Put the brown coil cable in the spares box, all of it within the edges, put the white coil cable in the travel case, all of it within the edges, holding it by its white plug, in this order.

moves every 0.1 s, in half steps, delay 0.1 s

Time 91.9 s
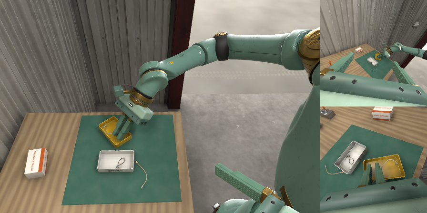C548 R471654358450573454432500573011e557615426 L514583284434529569574506567110e568614194

R505480502
R510462507
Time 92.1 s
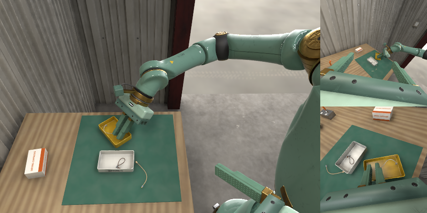C548 R472653358450573454432500574011e557615426 L514583284434529569574506567110e568614194

R515448513500500500526
R527436525
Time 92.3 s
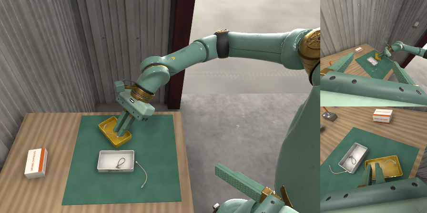C548 R473648359450573454432500574011e557614427 L514583284434529569574506567110e568614194

R536430532500500500540
R544428540500498500540
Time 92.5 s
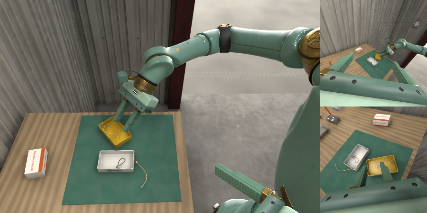C548 R476641362449573454432500574051e559610431 L514583284434529569574506567110e568614194

R544430540500498500540
R533446531500500500533
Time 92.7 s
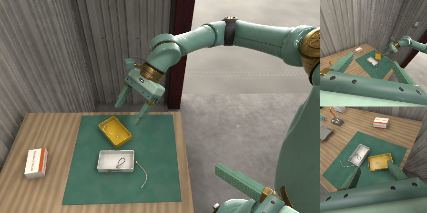C548 R480634366449573454432500573091e563606435 L514583285434529569574506567110e568614194

R521464519
R511482510 L500500500
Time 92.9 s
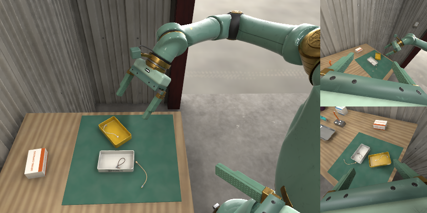C548 R483629369449573454432499574110e566602438 L514583285434529569574506567110e568614194

hold
hold
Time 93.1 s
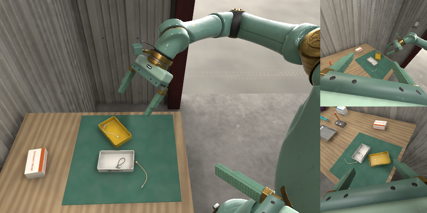C548 R484627370449573454432500574110e567601439 L514583285434529569574506567110e568614194

hold
hold
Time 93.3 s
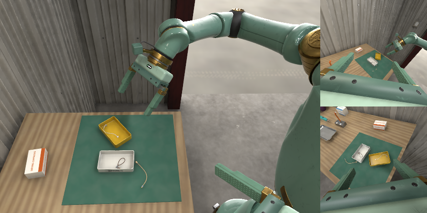C548 R484627370449573454432500574110e567601440 L514583285434529569574506567110e568614194

hold
hold
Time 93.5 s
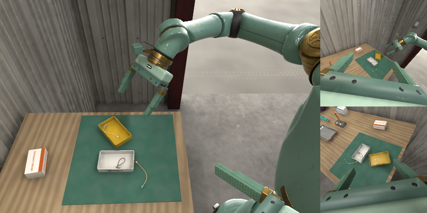C548 R484627370449573454432500574110e567601440 L514583285434529569574506567110e568614194

hold
hold
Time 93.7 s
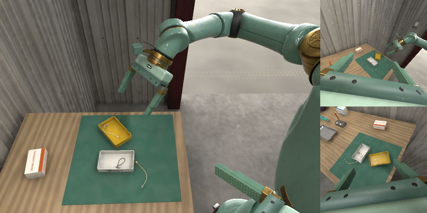C548 R484627370449573454432500574110e567601440 L514583285434529569574506567110e568614194

hold
hold
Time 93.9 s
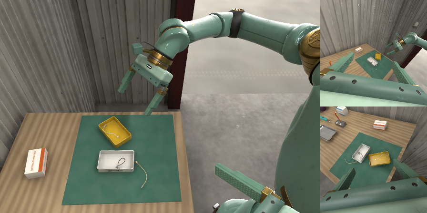C548 R484627370449573454432500574110e567601440 L514583285434529569574506567110e568614194

hold
hold
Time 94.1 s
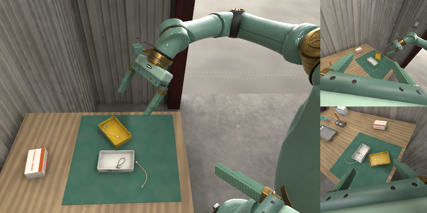C548 R484627370449573454432500574110e567601440 L514583285434529569574506567110e568614194

hold
hold
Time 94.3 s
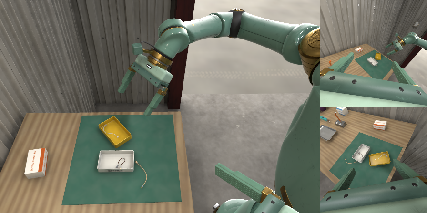C548 R484627370449573454432500574110e567601440 L514583285434529569574506567110e568614194

hold
hold
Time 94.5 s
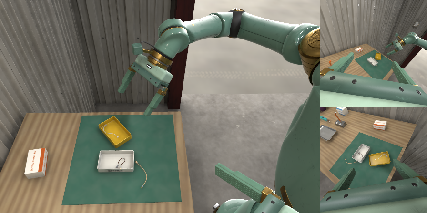C548 R484627370449573454432500574110e567601440 L514583285434529569574506567110e568614194

hold
hold
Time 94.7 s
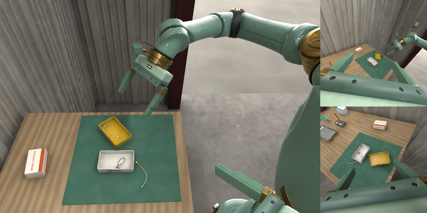C548 R484627370449573454432500574110e567601440 L514583285434529569574506567110e568614194

hold
hold
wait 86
done
